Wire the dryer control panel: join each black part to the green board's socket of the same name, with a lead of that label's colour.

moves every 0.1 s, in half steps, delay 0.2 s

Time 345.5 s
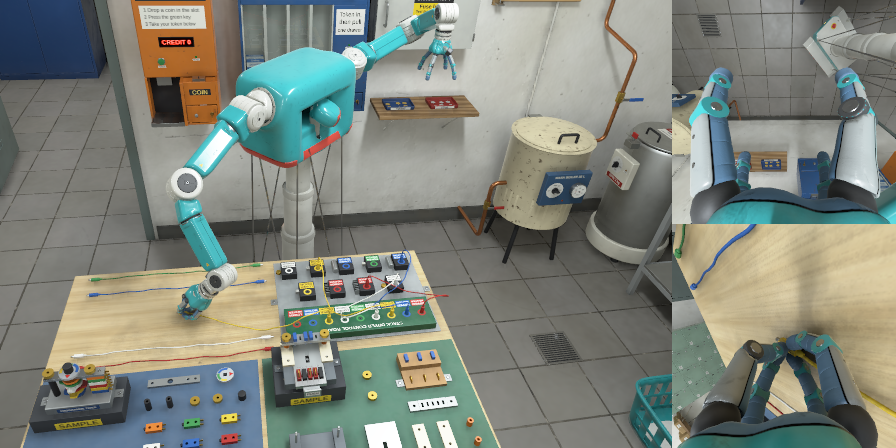C537 R390807542435575506547547425002t500497620i513500621m500513621r495500623e393712576 L600682736500600500442500419126t500573623i573500623m500427623r427500623e579662796

R580418520507488459500
R595440523508486449500t500523480i465500469m500467471r537500461
R600462524510486444500t500526476i463500464m500464466r539500455
R600476522511484441500t500527474i462500461m500463463r540500452
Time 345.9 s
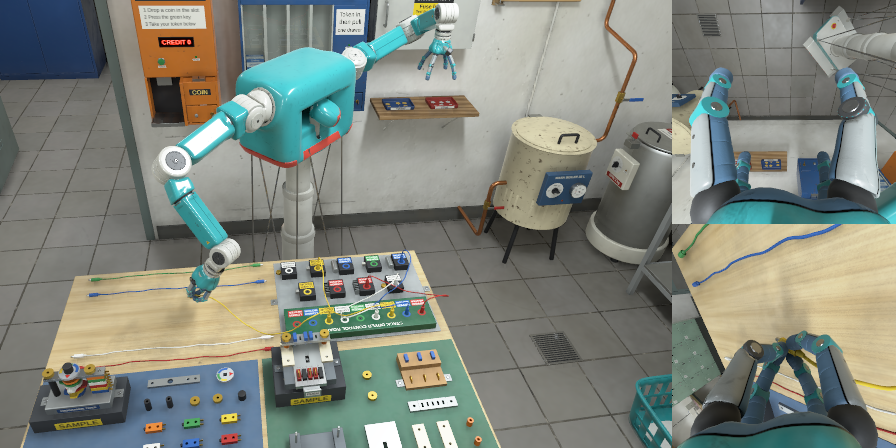C537 R405791545454588505562536430002t500497620i513500621m500513621r495500623e388691574 L600682736500600500442500419126t500573623i573500623m500427623r427500623e579662796

R597486522509484442500
R596492520509484442500
R596496520509484442500t500525477i463500465m500464467r538500456
R595498518510486444500t500525476i463500464m500464466r539500455
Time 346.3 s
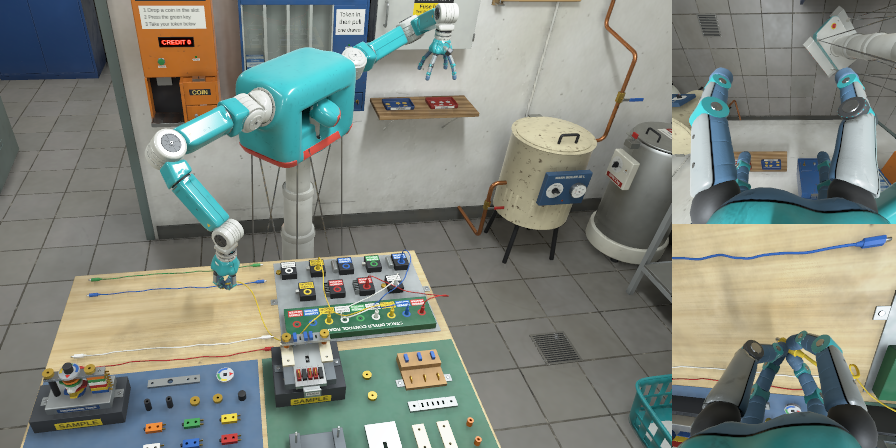C537 R428787550494599509580510441002t500497620i513500621m500513621r495500623e386685576 L600682736500600500442500419126t500573623i573500623m500427623r427500623e579662796

R599502521510486444500t500523480i465500469m500467471r537500461
R603506520509484442500t500519485i470500477m500472479r533500470
R608510522509484442500e507606521
R614516523509484447500i470500476m500472478
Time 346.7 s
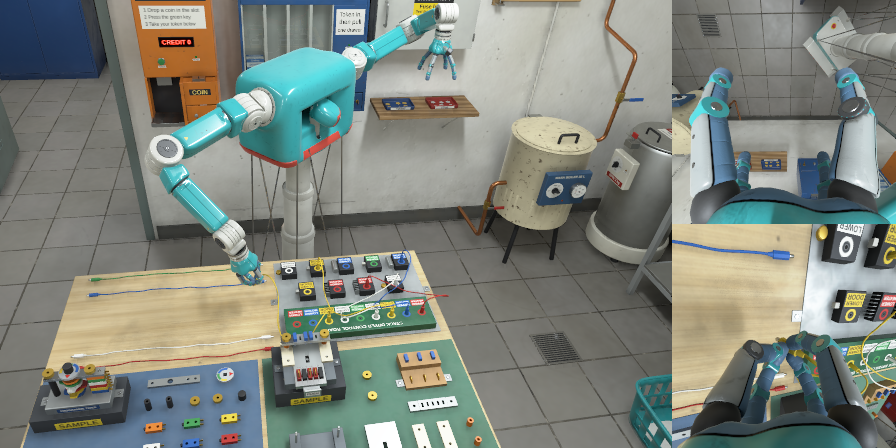C537 R451787555535592519584478450002t500497620i513500621m500513621r495500623e383699579 L600682736500600500442500419126t500573623i573500623m500427623r427500623e579662796

R615526525506488458500
R607534523504492470500r533500469
R574538518501496486500
R541538512500498496500m500471477
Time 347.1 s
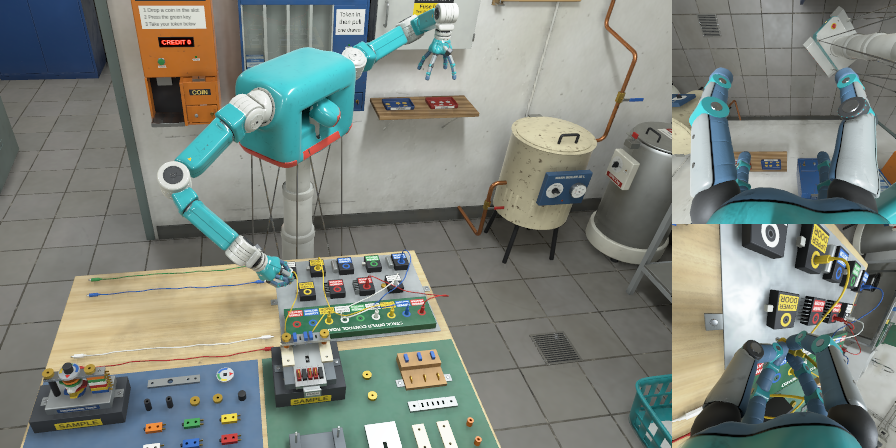C537 R477792560563572529576452455002t500497620i513500621m500513621r495500623e392723583 L600682736500600500442500419126t500573623i573500623m500427623r427500623e579662796

R515522506
hold
R497498499
hold
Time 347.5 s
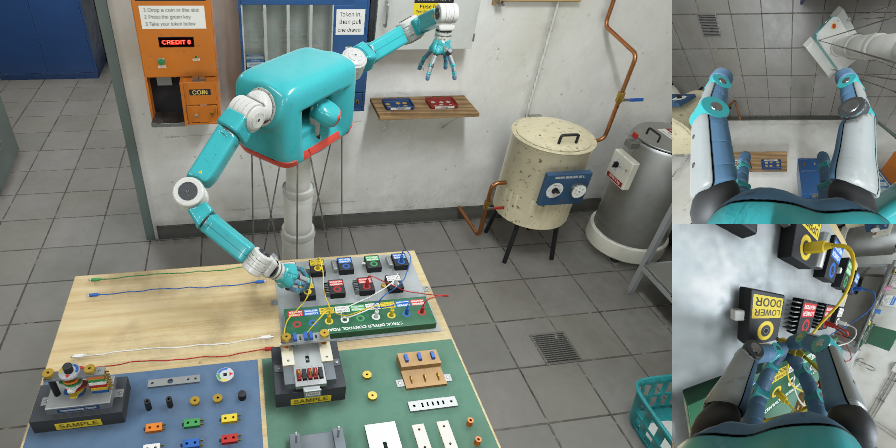C537 R485798562565569530574449457002t500497620i513500621m500513621r495500623e397729583 L600682736500600500442500419126t500573623i573500623m500427623r427500623e579662796

hold
hold
R494506506498500501500
R490514508496500500500
R494516506
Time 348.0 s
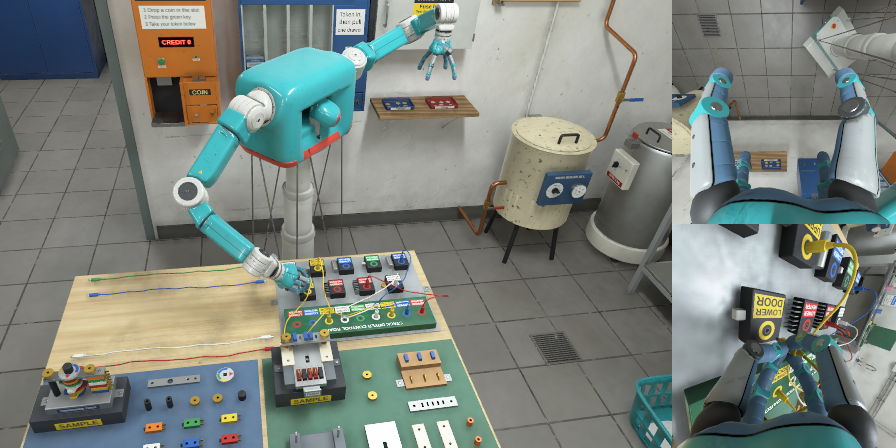C537 R484799563565570530574449457002t500497620i513500621m500513621r495500623e397729584 L600682736500600500442500419126t500573623i573500623m500427623r427500623e579662796

R499512503
R501510502
R500510500
R498508501
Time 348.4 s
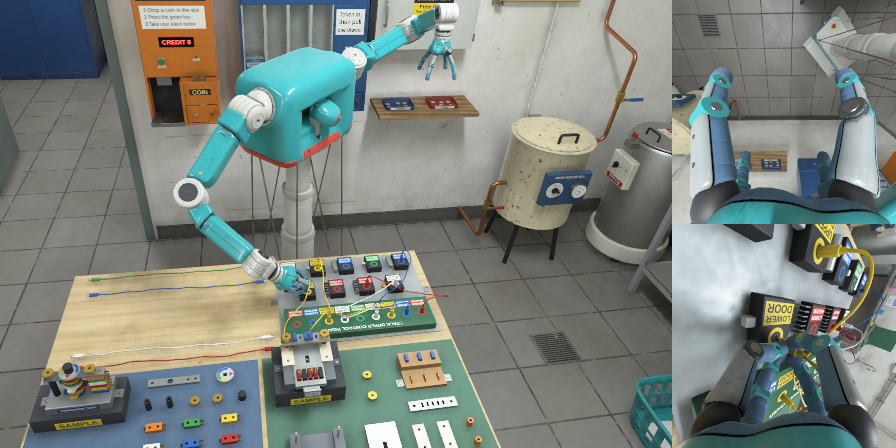C537 R484802563565570529574448458002t500497620i513500621m500513621r495500623e397730585 L600682736500600500442500419126t500573623i573500623m500427623r427500623e579662796

R497510499t500522482i467500472m500468473r536500464
R497510499t500524478i464500466m500465468r538500458
Rt500527475i462500461m500462463r540500452
hold
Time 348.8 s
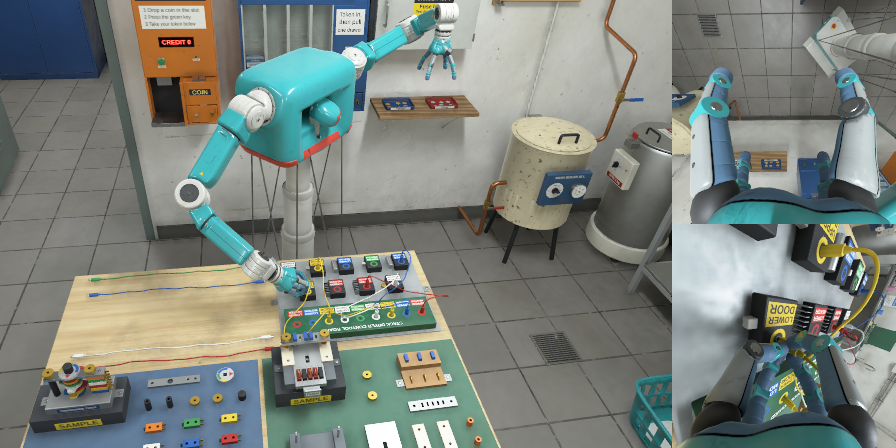C537 R484803563566570529574448458002t500497620i513500621m500513621r495500623e398731585 L600682736500600500442500419126t500573623i573500623m500427623r427500623e579662796

hold
hold
R498510501
R498516501
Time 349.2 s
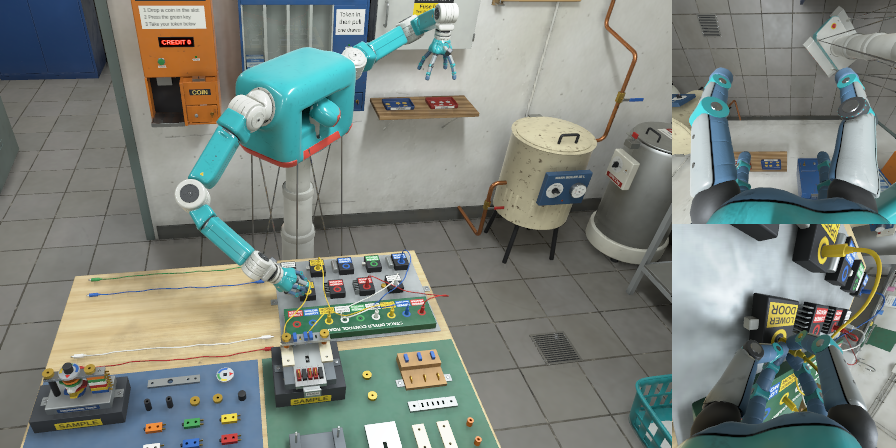C537 R484803563565570529574448458002t500497620i513500621m500513621r495500623e398731585 L600682736500600500442500419126t500573623i573500623m500427623r427500623e579662796

R497522499
R497526499
R499522498
hold
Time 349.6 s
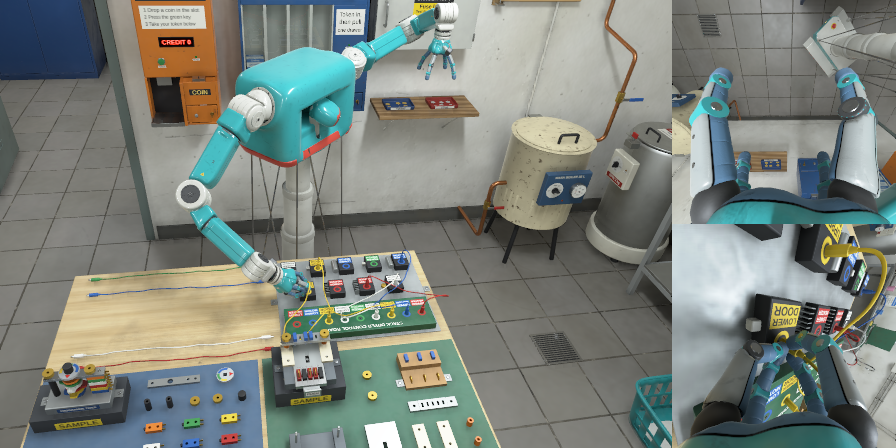C537 R484805564566569529574447458002t500497620i513500621m500513621r495500623e399733586 L600682736500600500442500419126t500573623i573500623m500427623r427500623e579662796

hold
R497518499500502504500
hold
hold
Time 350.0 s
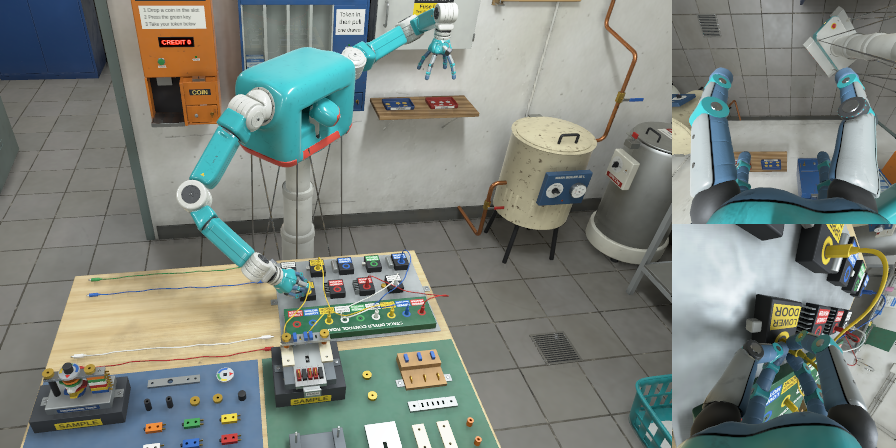C537 R484805564566569529574448457002t500497620i513500621m500513621r495500623e399733586 L600682736500600500442500419126t500573623i573500623m500427623r427500623e579662796

R499512498
R497504499
R497500499
R499494498
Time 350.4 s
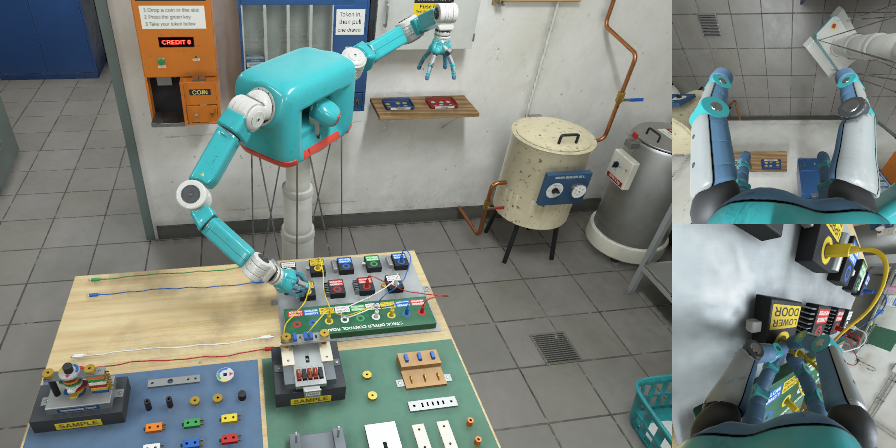C537 R484805564565570529574448457002t500497620i513500621m500513621r495500623e398732586 L600683736500600500442500419126t500573623i573500623m500427623r427500623e579662796

hold
hold
Rt500526475i462500462m500463463r539500453
R499496498t500518484i469500474m500470475r531500468
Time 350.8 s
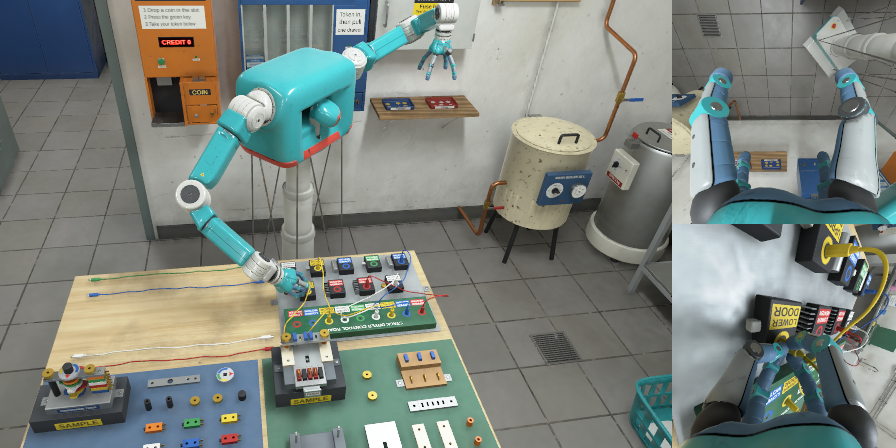C537 R484805564565571529575449457002t500497620i513500621m500513621r495500623e398732585 L600682736500600500442500419126t500573623i573500623m500427623r427500623e579662796

Rt500498497i489500493m500490493r507500491
Rt500483503i507500501m500507502r486500500
R497494499t500482504i509500502m500510502r484500501
R497488499t500485504i510500502m500511503
R489472497i508500502e483478491
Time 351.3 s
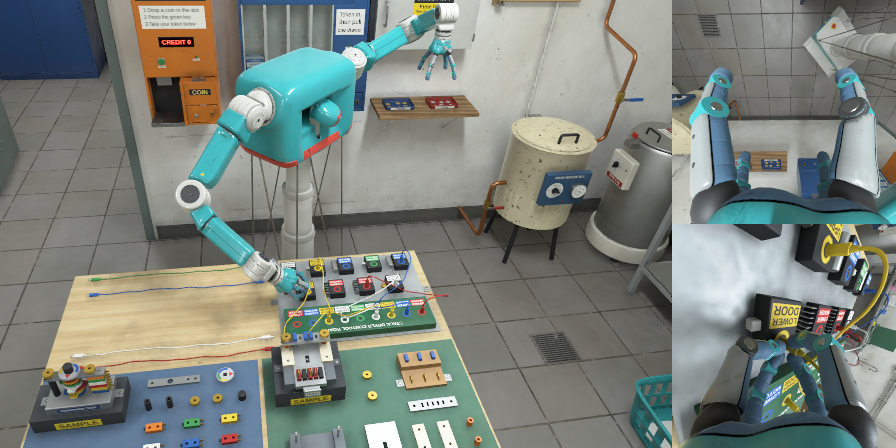C537 R484804563565570529574449457017t500486622i517500622m500517622r487500621e398732585 L600682736500600500442500419126t500573623i573500623m500427623r427500623e579662796

R478454494t500496501i503500501m500502501
R475426491t500499500i499500500
R475402491
R481392495
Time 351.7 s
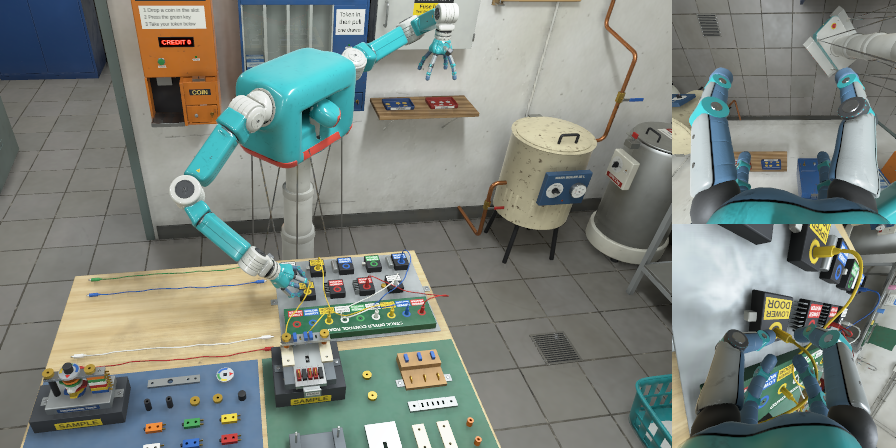C537 R480794562565571528574449457031t500478623i523500624m500523624r479500623e392724583 L600682736500600500442500419126t500573623i573500623m500427623r427500623e579663796

R489396497e471422484
R495418498e480438488
R497444499
R498470501
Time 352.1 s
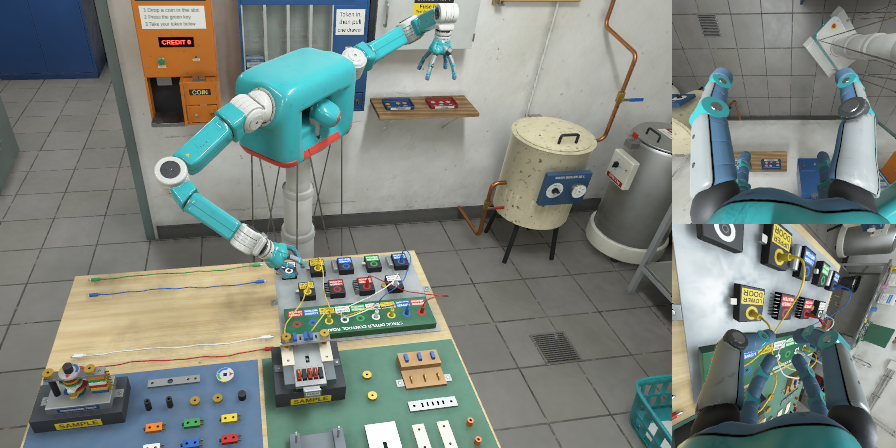C537 R477773560565571528574449457030t500478623i522500623m500522624r478500623e385708580 L600682736500600500442500419126t500573623i573500623m500427623r427500623e579662796

hold
hold
hold
hold
R499498503503500501500
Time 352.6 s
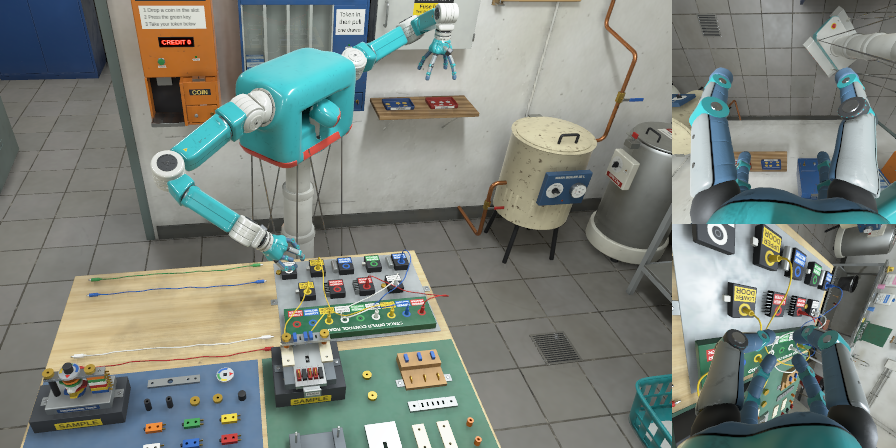C537 R477769560565570529574449457030t500478623i522500623m500522624r478500623e385706580 L600682736500600500442500419126t500573623i573500623m500427623r427500623e579663796

R498498505505504502500
R498500508508508502500e497508506
R498500513514512504500
R496502518519514505500e494514510
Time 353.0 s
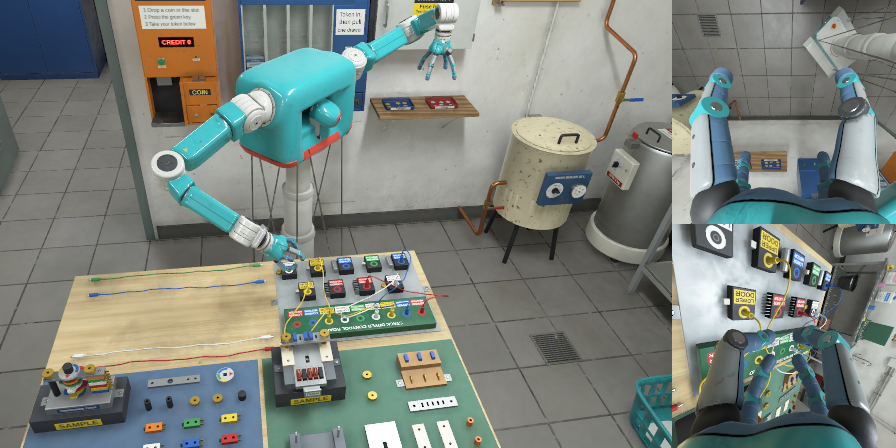C537 R477769561565570529574451453030t500478623i522500623m500522624r478500623e384706580 L600682736500600500442500419126t500573623i573500623m500427623r427500623e579662796

R495502519522518506500e493522516
R496500521525522509500e491520517
R495500524528524509500e491518517
R494502526531526510500e490520519
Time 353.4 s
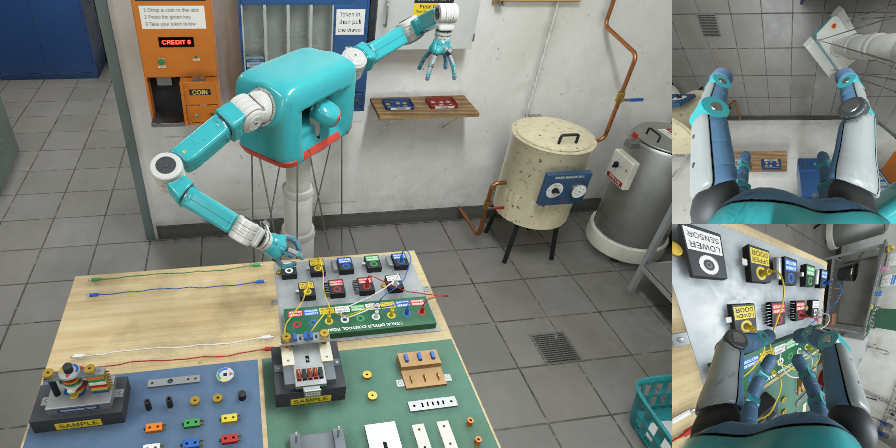C537 R476770566566568532568465436030t500478623i522500623m500522624r478500623e383710583 L600682736500600500442500419126t500573623i573500623m500427623r427500623e579662796

R491502525533530514500e489524525
R491500525537532516500e488526527
R488500527541534516500e486524528
R488500527541538516500e485522531
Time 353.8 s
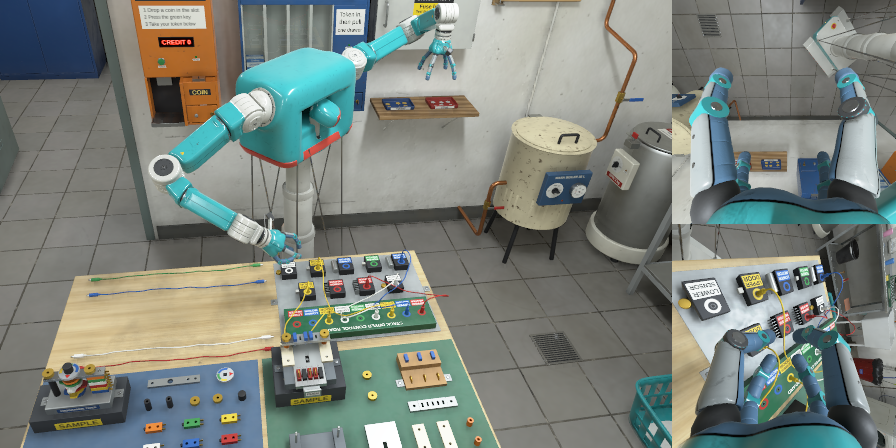C537 R475771571566567534553490416030t500478623i522500623m500522624r478500623e380714588 L600682736500600500442500419126t500573623i573500623m500427623r427500623e579662796

R486498528542540518500e485522534
R482498526543540520500e485524538
R481498524546542520500e486524540
R480498522547546522500e486520540
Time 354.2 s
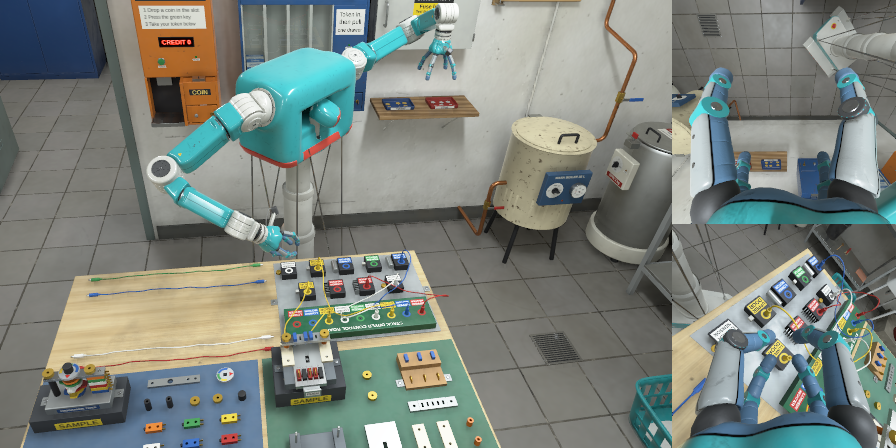C537 R472771577567565535525524406030t500478623i522500623m500522624r478500623e376719596 L600682736500600500442500419126t500573623i573500623m500427623r427500623e579662796

R479498523548546524500e485520543
R476498523548548524500e484518545
R474498519545548523500e485518547
R473498517545548523500e488516548
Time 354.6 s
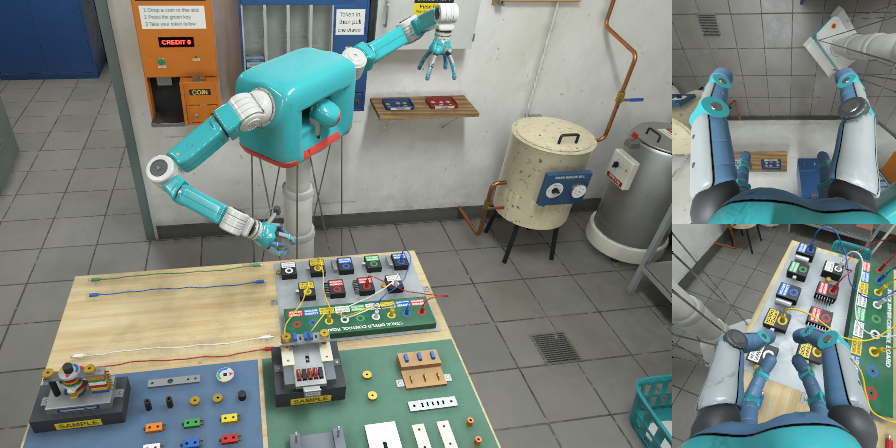C537 R467771582568565534486557419030t500478623i522500623m500522624r478500623e373723606 L600682736500600500442500419126t500573623i573500623m500427623r427500623e579662796

R472498516545550523500e488512548
R471498514542550522500e488510548
R470498512540548523500e490510547
R470498512539548521500e490508544
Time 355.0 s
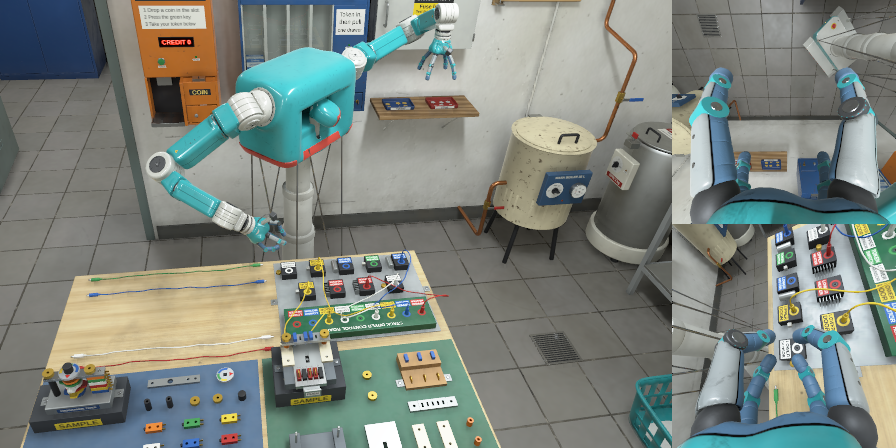C537 R461771585569566529449573454030t500478623i522500623m500522624r478500623e370726616 L600682736500600500442500419126t500573623i573500623m500427623r427500623e579662796

R470498512539548520500e492506543
R469498510536546519500e494504542
R471496509533542518500e495502540
R473498508530540517500e495502537
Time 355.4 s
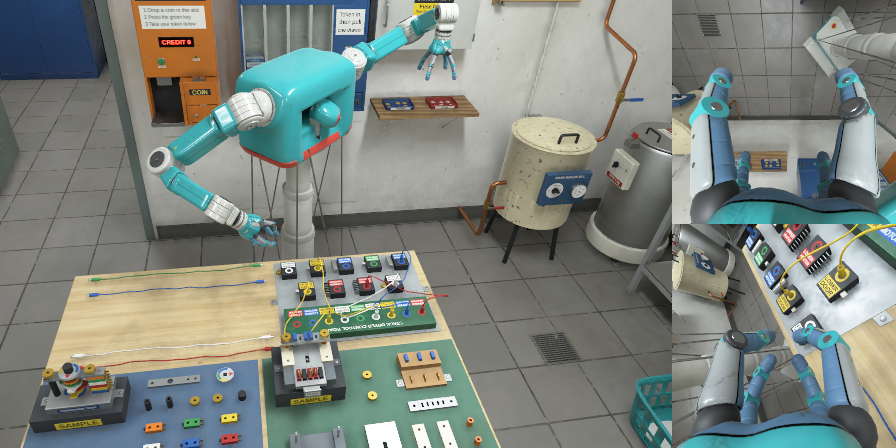C537 R454771588568570524429570498030t500478623i522500623m500522624r478500623e368728626 L600682736500600500442500419126t500573623i573500623m500427623r427500623e579662796

R474498507527538515500e496500534
R476498506525534511500e497500531
R479498507522530511500e497500527
R481498506518526511500e498500524
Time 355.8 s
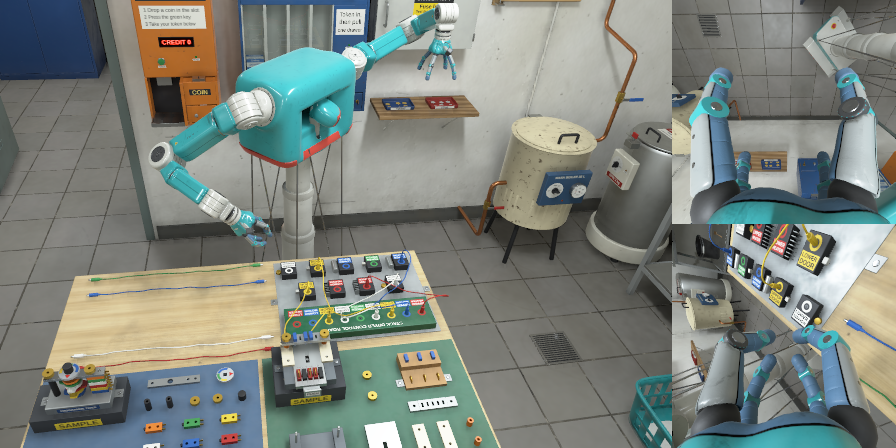C537 R449771589566573520426558533030t500478623i522500623m500522624r478500623e367728634 L600682736500600500442500419126t500573623i573500623m500427623r427500623e579662796

R484496504514522508500e497500520
R488496502513518507500e498498513
R490498503509514504500e499498510
R494498501504508503500e500500509
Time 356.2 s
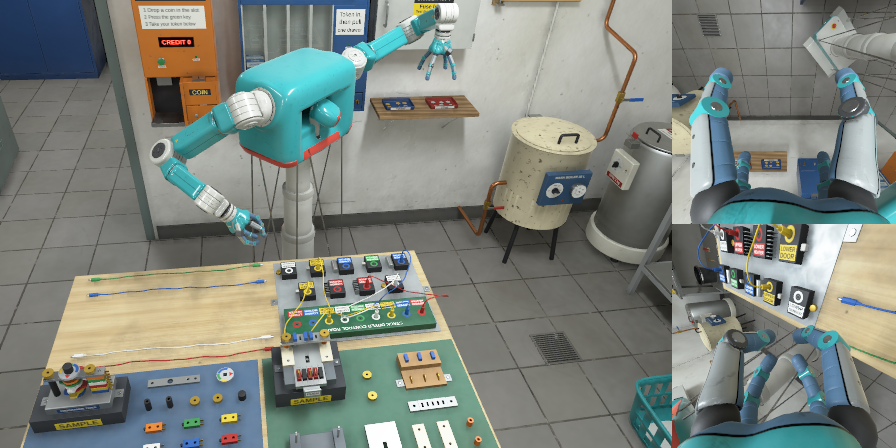C537 R445771590564575517430548552030t500478623i522500623m500522624r478500623e366727638 L600682736500600500442500419126t500573623i573500623m500427623r427500623e579662796

hold
hold
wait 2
R501516502
R501540502
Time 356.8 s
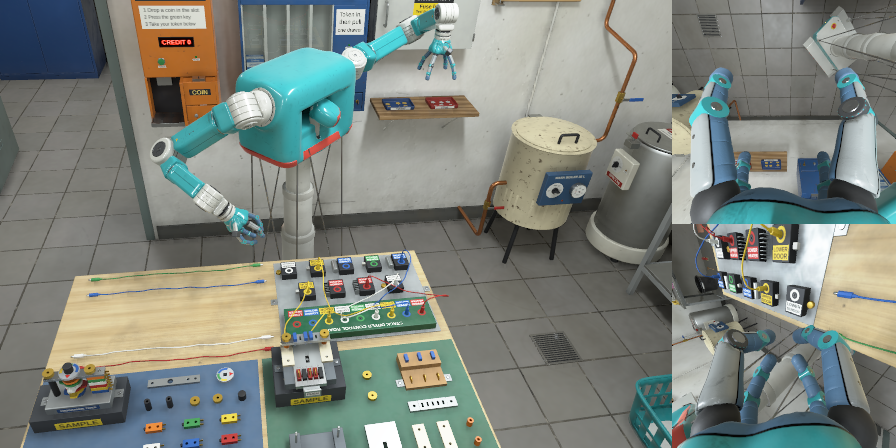C537 R444771590564575516431547556030t500478623i522500623m500522624r478500623e366727639 L600682736500600500442500419126t500573623i573500623m500427623r427500623e579662796

R500574500
R501598497
R500588500501500502500
R500562500
